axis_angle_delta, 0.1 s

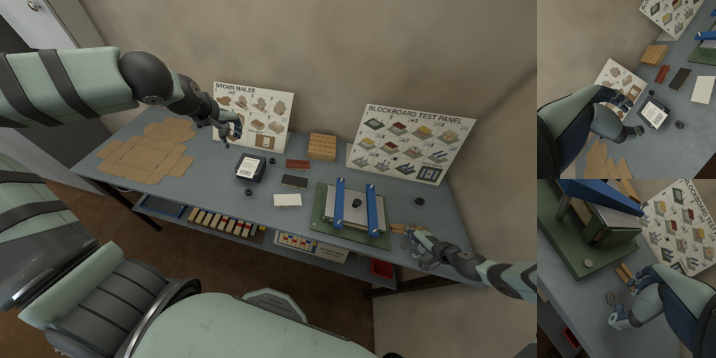R 474 -411 23, 5 2 -100, 97 23 5, 22, tips 13 15 90, 13 63 92, 5 36 63, -8 33 55. L 483 243 349, 1 0 -100, -99 17 -1, 36, tips 12 -15 104, 20 -63 105, 6 -63 105, -8 -34 55. Base. Head 17 53. Camera 125 21 695, 58 18 -80, 29 -96 0

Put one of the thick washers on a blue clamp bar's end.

right position: -0.1 -0.1 -1.5; rotation: 0.39 -0.92 -0.05 0.5; gripper: 2.2; thumb: 0.0 0.0 0.0; index: 0.0 0.0 0.0; middle: 0.0 0.0 0.0; ring: 0.0 0.0 0.0
left position: 0.0 0.0 0.0; rotation: -0.86 -0.51 -0.03 0.1; gripper: 3.5; thumb: 0.0 0.0 0.0; middle: 0.0 0.0 0.0; ring: 0.0 0.0 0.0
base: 0.0 0.0 0.0
